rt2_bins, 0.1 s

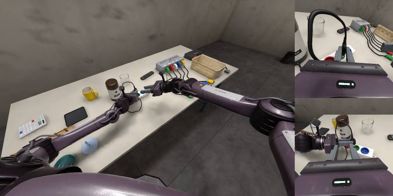R 609 141 177, 11 90 -42, 98 -18 -12, 36. L 646 223 107, 95 -6 -31, 2 -97 24, 13. Camera 134 18 633, 66 14 -74, 21 -98 0

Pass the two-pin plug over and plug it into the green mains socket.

0 128 128 128 128 128 128 171 132 127 127 142 126 131 255
